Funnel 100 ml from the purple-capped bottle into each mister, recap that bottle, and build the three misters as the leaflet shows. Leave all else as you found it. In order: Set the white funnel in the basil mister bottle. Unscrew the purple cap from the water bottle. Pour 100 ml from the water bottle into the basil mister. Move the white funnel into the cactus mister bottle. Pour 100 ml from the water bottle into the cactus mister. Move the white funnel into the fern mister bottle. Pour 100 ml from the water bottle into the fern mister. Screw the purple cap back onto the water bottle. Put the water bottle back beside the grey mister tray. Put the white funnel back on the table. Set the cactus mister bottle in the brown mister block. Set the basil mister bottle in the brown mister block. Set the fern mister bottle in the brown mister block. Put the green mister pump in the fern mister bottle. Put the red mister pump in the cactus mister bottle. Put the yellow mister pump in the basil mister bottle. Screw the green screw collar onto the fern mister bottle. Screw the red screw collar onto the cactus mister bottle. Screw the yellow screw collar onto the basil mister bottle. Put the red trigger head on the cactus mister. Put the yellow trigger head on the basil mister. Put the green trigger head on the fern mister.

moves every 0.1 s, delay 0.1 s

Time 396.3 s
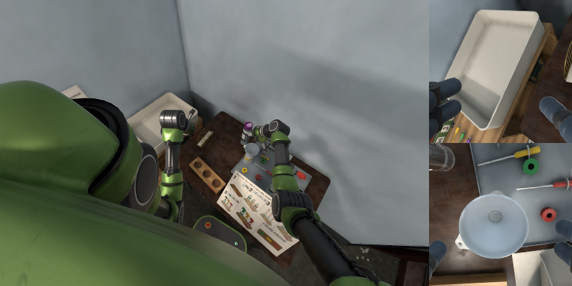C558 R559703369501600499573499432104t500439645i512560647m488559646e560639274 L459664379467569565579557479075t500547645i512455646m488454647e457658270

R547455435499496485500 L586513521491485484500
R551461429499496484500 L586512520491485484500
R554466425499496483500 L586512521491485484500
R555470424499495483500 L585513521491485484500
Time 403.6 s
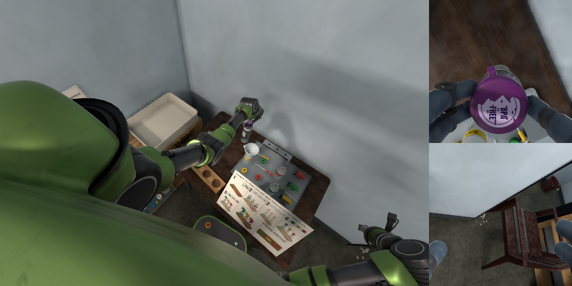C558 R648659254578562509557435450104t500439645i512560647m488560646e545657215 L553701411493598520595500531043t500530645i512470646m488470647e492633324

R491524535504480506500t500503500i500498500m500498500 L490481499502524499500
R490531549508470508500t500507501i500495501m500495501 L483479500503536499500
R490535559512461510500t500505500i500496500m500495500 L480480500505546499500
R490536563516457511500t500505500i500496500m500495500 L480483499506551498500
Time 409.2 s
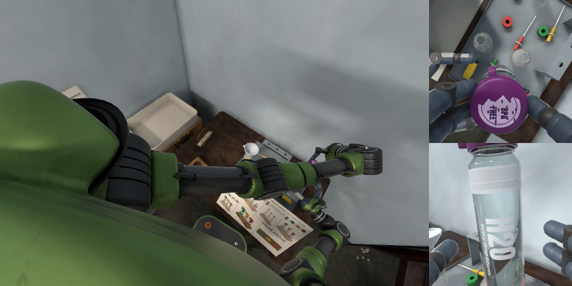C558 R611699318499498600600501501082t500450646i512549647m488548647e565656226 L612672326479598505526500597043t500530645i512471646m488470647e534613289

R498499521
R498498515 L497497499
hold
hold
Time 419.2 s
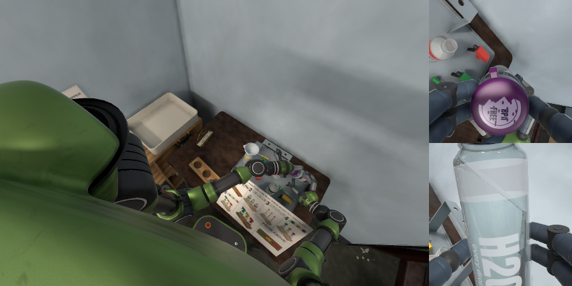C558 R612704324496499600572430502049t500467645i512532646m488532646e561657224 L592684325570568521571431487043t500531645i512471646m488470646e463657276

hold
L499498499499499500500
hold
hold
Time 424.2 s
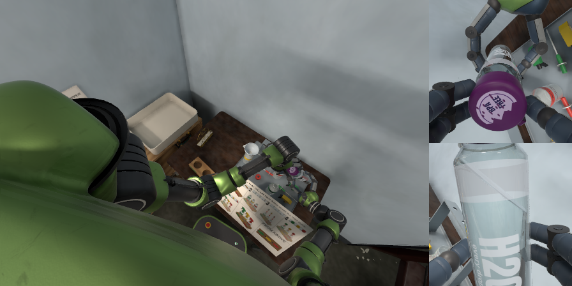C558 R612704324496499600572430502049t500467645i512532646m488532646e561657224 L592685325570571504434567465043t500529644i512469646m488469646e489650290

L498498499446446498500
L498498499446446498500
L498498500446446497500
L499498500447446497500
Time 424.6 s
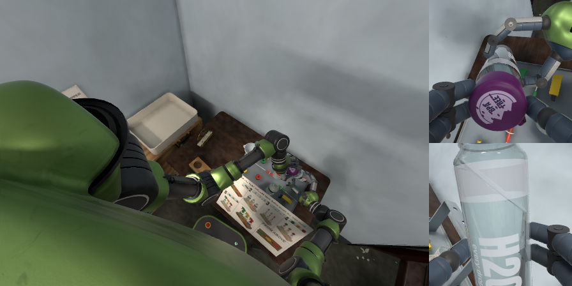C558 R612704324496499600572430502049t500467645i512532646m488532646e561657224 L592684324569572504475529408043t500529644i512469646m488469646e486651292

L499498500447446497500
L499498500447445497500
L498499500447445496500
L498499501447445496500
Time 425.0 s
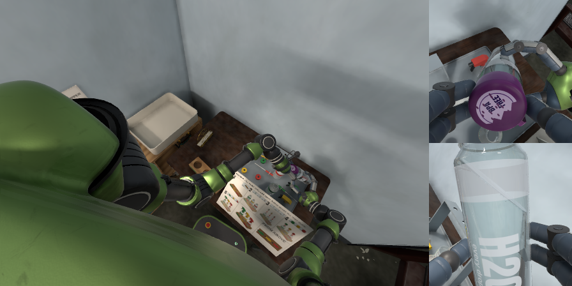C558 R612704324496499600572430502049t500467645i512532646m488532646e561657224 L592684324569573503524481405043t500529644i512469646m488469646e480653290

L498499501447445496500
L498499501447444497500
L498499500449446497500
L497498499455452497500
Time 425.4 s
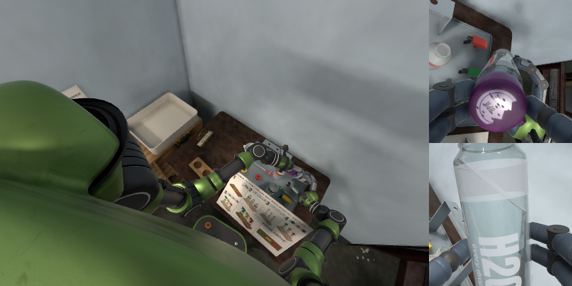C558 R612704324496499600572430502049t500466645i512532646m488532646e561657224 L592684325569573503569436467043t500529644i512469646m488469646e469656281

L496497499463460497500
L495496499476473497500
L495495499487485498500
L496495500
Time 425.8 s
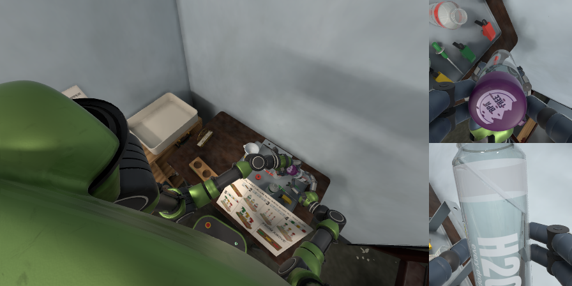C558 R612704324496499600571430502049t500466645i512532646m488532646e561657224 L592683325569572503571431512043t500529644i512469646m488469646e466657278

hold
hold
L498499499
hold
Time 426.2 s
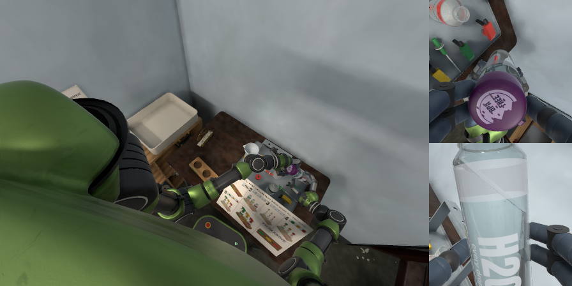C558 R612704324496499600571430502049t500466645i512532646m488532646e561657224 L591683325570572503570431517043t500529644i512469646m488469646e465657277

hold
hold
L495496499
L492492499
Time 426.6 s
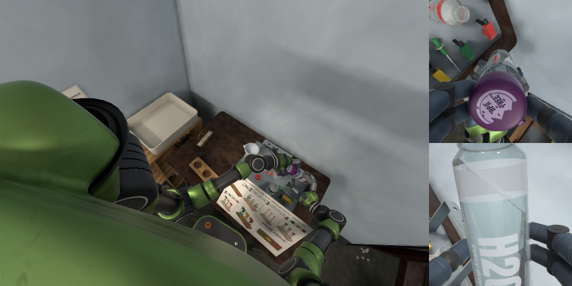C558 R612704324496498600571430502049t500466645i512532646m488532646e561657224 L591683325570572503570431517043t500529644i512469646m488469646e464657277

L485486499
L478482500500499501500
L466481505499498504500
L454486512498496508500
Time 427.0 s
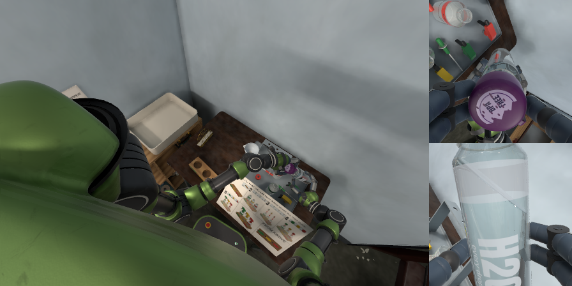C558 R612704324496498600572430502049t500466645i512532646m488532646e561657224 L585678325569573504571432517043t500529644i512469646m488469646e460657275

L441501524497493512500
L433518533496491515500
L431534540495490517500
L433545544495490519500
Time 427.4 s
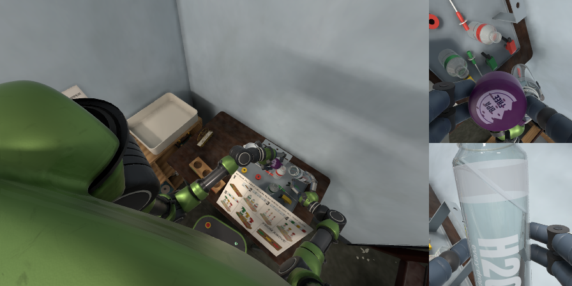C558 R612704324496498600572430502049t500466645i512532646m488532646e562657224 L566681334558582506578443526043t500529644i512469646m488469646e455658271

L435552546495490519500
L438556546495490519500
L439558546495490519500
L441560546495490519500
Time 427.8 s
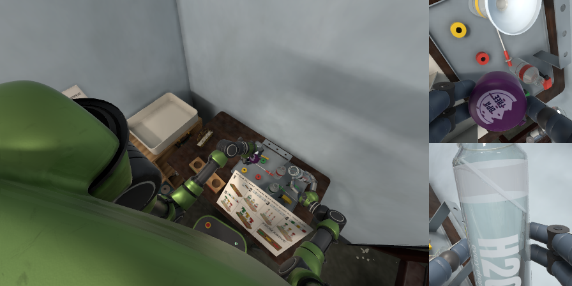C558 R612704324496498600572430502049t500466645i512532646m488532646e562657224 L546698349540592506584461537043t500529644i512469646m488469646e455658271

L443562545496491519500
L445564545496491518500
L447567543496491518500t500475492i500524493m500523493
L449569542496491517500
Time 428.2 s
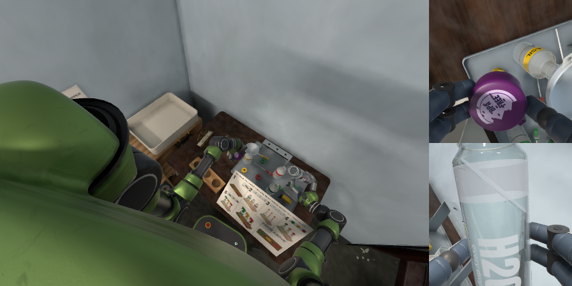C558 R612704324496498600572430502049t500466645i512532646m488532646e562657224 L531716361523597504586478546043t500529644i512469646m488469646e458658276

L454572538496491517500
L460573532497492515500
L472563522498494512500
R499498499 L483549512499496508500
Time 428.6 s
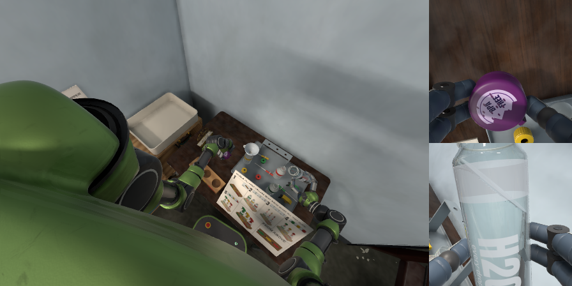C558 R612704324496499600572430502049t500466645i512532646m488532646e561657224 L516739373506600500584495555043t500529644i512469646m488469646e463656287

L491530505500498505500
hold
hold
hold
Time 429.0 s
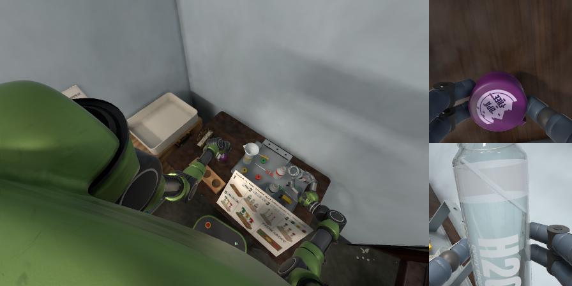C558 R612704324496498600572430502049t500466645i512532646m488532646e561657224 L513749375500600499582500557043t500529644i512469646m488469646e466654295

hold
hold
hold
L500499499
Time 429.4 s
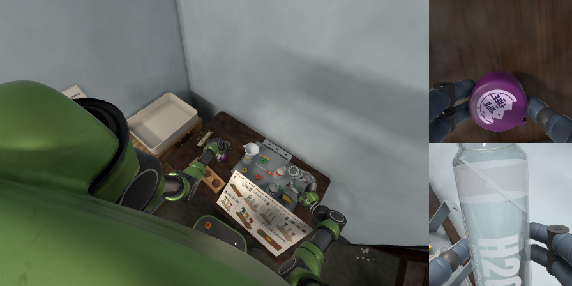C558 R612704324496498600572430502049t500466645i512532646m488532646e561657224 L513749375500600500582500557043t500529644i512469646m488469646e466654295

L501500500
L502500500
hold
hold
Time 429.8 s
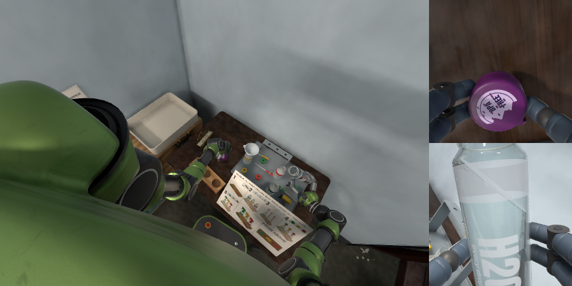C558 R612704324496498600572430502049t500466645i512532646m488532646e561657224 L513750375500600500582500557043t500529644i512469646m488469646e467654295

hold
L499499499
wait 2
L499502499
L499505499
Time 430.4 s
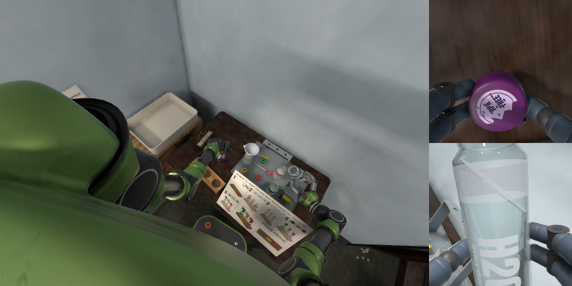C558 R612704324496498600572430502049t500466645i512532646m488532646e561657224 L514750375500600500582500557043t500529644i512469646m488469646e467654295

L499511499
L499516500
L498516500
L498514499
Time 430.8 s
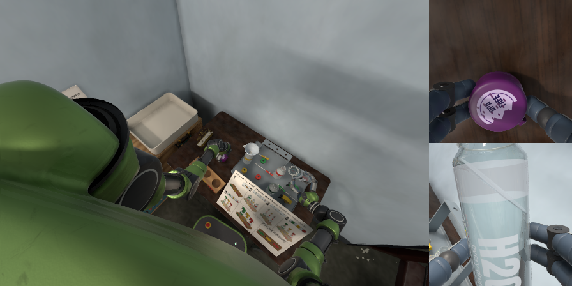C558 R612704324496498600572430502049t500466645i512532646m488532646e561657224 L514754375500600500582500557043t500529644i512469646m488469646e468653298

L499510499
L499507499500499500500t500480494i500520495m500519495
Lt500492499i500508499m500507499
Lt500501500i500499500m500499500
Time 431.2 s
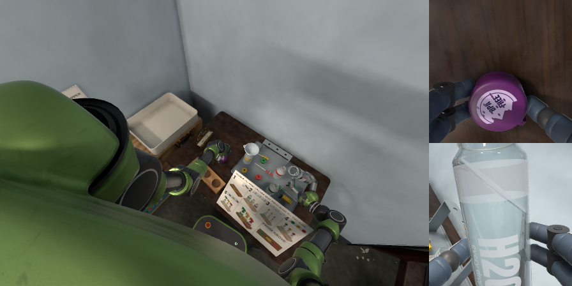C558 R612704324496498600572430502049t500466645i512532646m488532646e561657224 L513757375500600499582500557043t500529644i512469646m488469646e469653300

L500499499500500500500t500502500i500498500m500498500
Lt500503500i500497500m500497500
Lt500503500i500496500m500496500
Lt500512500i500489500m500489500
Lt500513501i500489500m500489500
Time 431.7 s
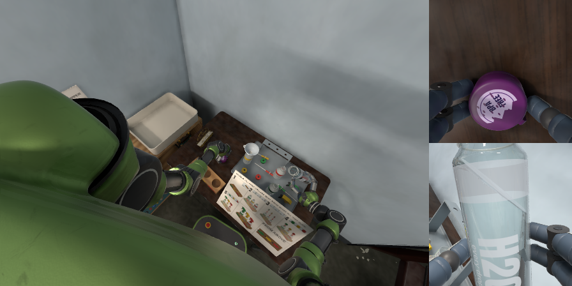C558 R612704324496498600572430502049t500466645i512532646m488532646e561657224 L513757375500600499582501557052t500534645i512465647m488465647e469652300

hold
hold
Lt500502500
hold
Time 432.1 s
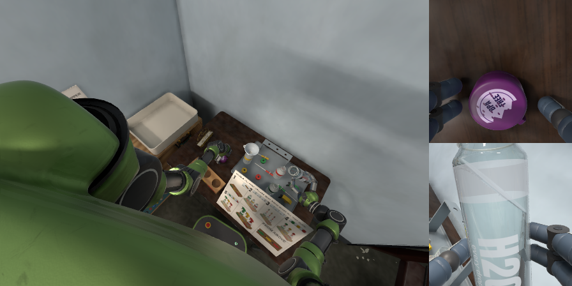C558 R612704324496498600572430502049t500466645i512532646m488532646e561657224 L513757375500600499582501557074t500546646i512455647m488455647e469652300

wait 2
R492500504496500502500 L499493499
R483500510491501505500 L499486499t500504500i500496500m500495500
R469498519484500510500 L499476499498497497500t500513500i500487500m500487500
R456494526477498515500 L499470499496493493500t500514500i500485500m500485500
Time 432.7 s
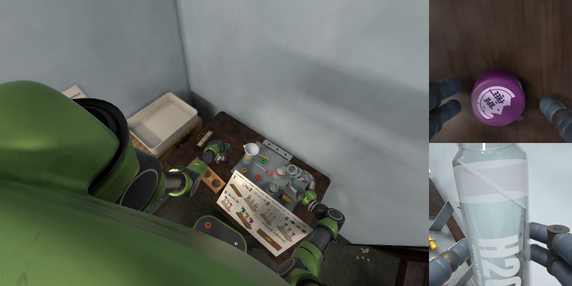C558 R609704326497504600574433505049t500466645i512532646m488532646e560657223 L513755375500600499582501557078t500548646i512453647m488453647e468653299

R446491529474498516500 L499472499492484484500i500489500
R442491531473499515500 L499479498488475476500
R441499532475503509500 L499487498484469469500t500502500
R445510534477506503500 L499493498483466466500
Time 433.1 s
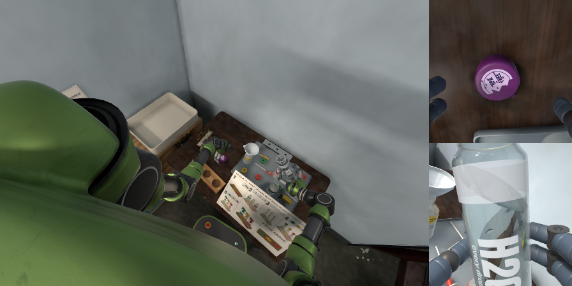C558 R593703335493530595583450522049t500466645i512532646m488532646e557657223 L514747375518598492570493571103t500560646i512441647m488440647e465655294

R453523535480510497500 L500496498482465465500
R462530534483512493500 L500499497482465465500
R472527527487510494500 L500500497483465466500
R480519519491507496500 L500501496483466468500
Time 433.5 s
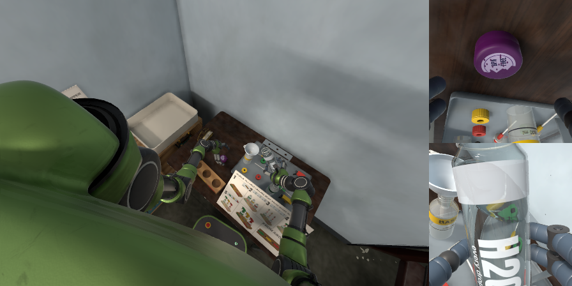C558 R578712347505552585585453524049t500466645i512532646m488532646e556657226 L516746374561578489530490595104t500561646i512440647m488440647e461655293

R488509510494504498500 L500500496486471473500
L500499496489478479500
L500498497494487487500
R500499499500500500500 L500498498497493493500
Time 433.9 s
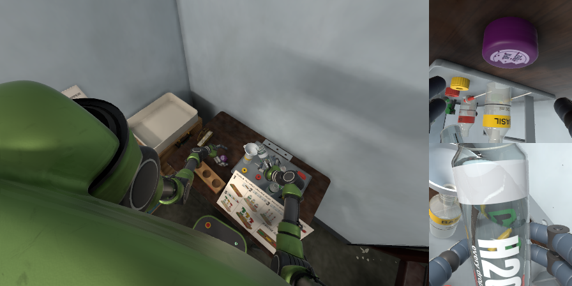C558 R575715350509556582585452524049t500466645i512532646m488532646e556657228 L516745373580559499502499600104t500561646i512440647m488440647e460656291

hold
hold
hold
hold
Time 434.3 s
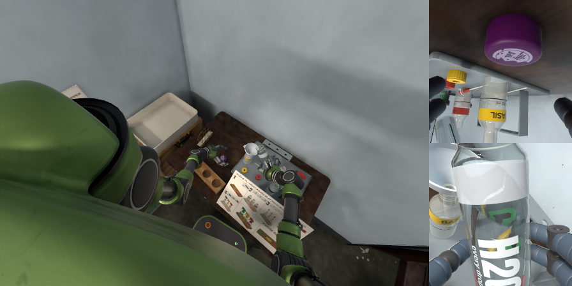C558 R575715350508556582585452524049t500466645i512532646m488532646e556657229 L516745373582557501499500600104t500561646i512440647m488440647e460656291

L500499499
hold
hold
R501499499 L501499498
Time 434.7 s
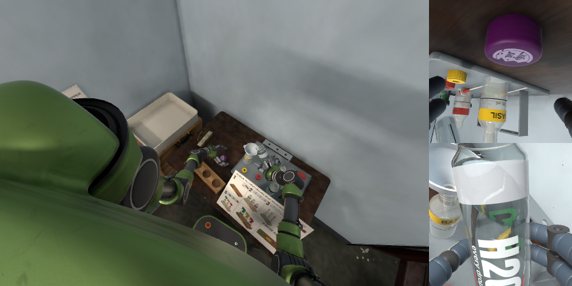C558 R576715350508556582585452524049t500466645i512532646m488532646e556657229 L516745373582557501499500600104t500561646i512440647m488440647e460656291

hold
hold
hold
R500498498
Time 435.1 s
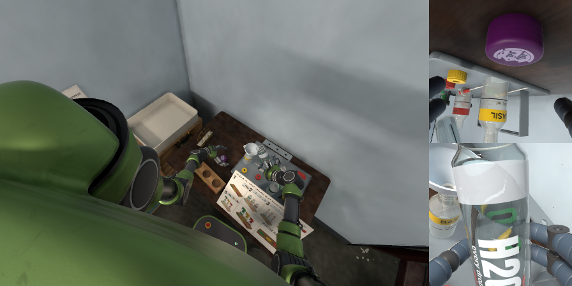C558 R576715350508556582585452524049t500466645i512532646m488532646e556657229 L516745373582557501499500600104t500561646i512440647m488440647e460656291

hold
hold
R499500499496501497500
R499502499493501494500
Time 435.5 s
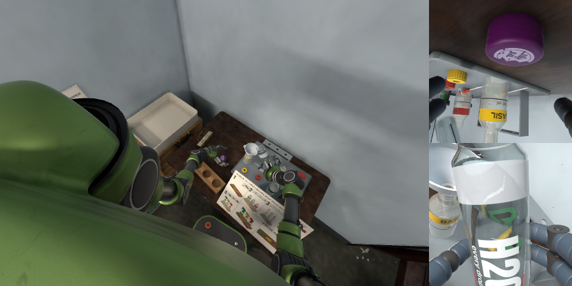C558 R576715350509557582585452524049t500466645i512532646m488532646e556657229 L516745373582557501499500600104t500561646i512440647m488440647e460656291

R498502500489501490500
R499502499487501488500
R500498499487501488500t500530490i500479494m500478494
R501496498489500489500
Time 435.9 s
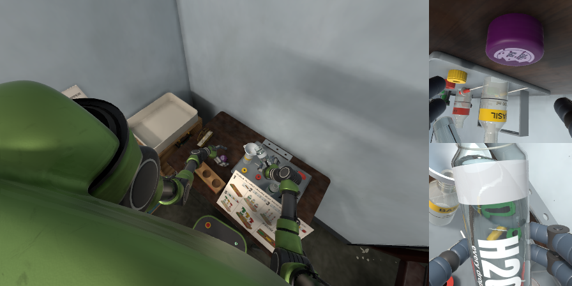C558 R576717350515564575580447528049t500466645i512532646m488532646e556657231 L516745373582557501499500600104t500561646i512440647m488440647e460656291

R501493498491500491500
R501493497491500492500
R501492498492500492500
R501491498492500492500
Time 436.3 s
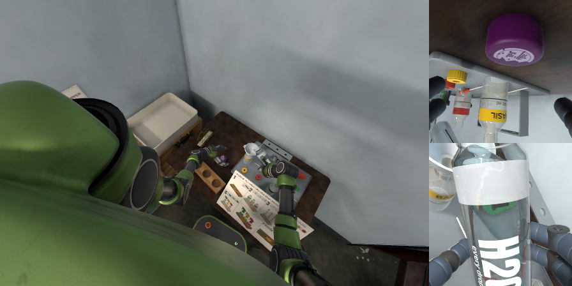C558 R576716349522570568575443534049t500467645i512532646m488532646e556656233 L516745373582557501499500600104t500561646i512440647m488440647e460656291

R500491498492500492500
R500491498493500492500
hold
R500495499497500497500
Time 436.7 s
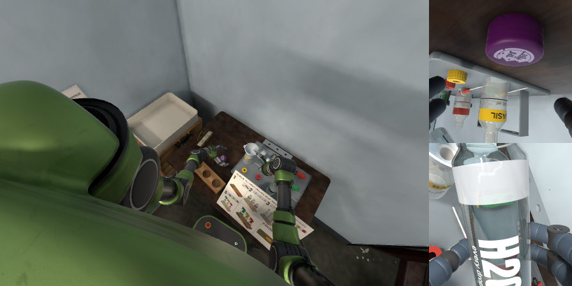C558 R577713349528573562569440539049t500467645i512532646m488532646e556656236 L516745373582557501499500600104t500561646i512440647m488440647e460656291

hold
hold
hold
hold
